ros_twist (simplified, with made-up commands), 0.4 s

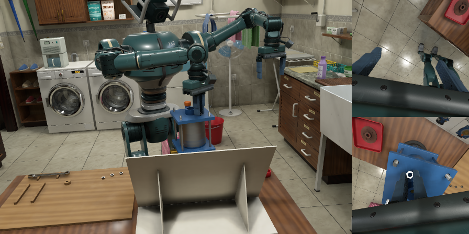R 515 -13 1108, -1 1 -100, 31 -95 -1, 12. L 395 406 1168, 0 0 -100, 0 -100 0, 110. Base. Camera 1474 -508 1463, -87 37 -33, 41 91 -6

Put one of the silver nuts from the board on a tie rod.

right_twist: {linear: {x: 0.000, y: 0.000, z: 0.000}, angular: {x: 0.00, y: 0.00, z: 0.00}}
right_gripper: {position: 0.027}
left_twist: {linear: {x: 0.000, y: 0.000, z: 0.000}, angular: {x: 0.00, y: 0.00, z: 0.00}}
left_gripper: {position: 0.110}
cmd_vel: {linear: {x: 0.000, y: 0.000}, angular: {z: 0.000}}
